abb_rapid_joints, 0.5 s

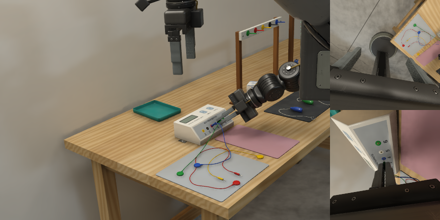R joints -29 33 12 102 -22 -11 145, 402 -450 54, 82 15 -56, -58 29 -77, 4. L joints 135 7 -115 125 -50 27 -152, 383 62 427, 0 0 -100, 0 -100 0, 110. Torso joints 884. Camera 127 1011 713, 29 -88 -38, -96 -28 -8
T_ROB_R: MoveAbsJ [-29.1,33.0,11.8,102.5,-22.1,-11.3,144.9], vmax, fine, tool0;
T_ROB_R: g_MoveTo 4.4;
T_ROB_L: MoveAbsJ [135.0,7.1,-114.8,124.7,-49.6,27.0,-152.5], vmax, fine, tool0;
T_ROB_L: g_MoveTo 110.0;
Set_torso [883.5];

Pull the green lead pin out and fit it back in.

T_ROB_R: MoveAbsJ [-30.6,32.8,12.4,104.4,-21.9,-11.8,145.2], vmax, fine, tool0;
T_ROB_R: g_MoveTo 0.4;
T_ROB_L: MoveAbsJ [135.0,7.2,-114.8,124.9,-49.5,26.9,-152.4], vmax, fine, tool0;
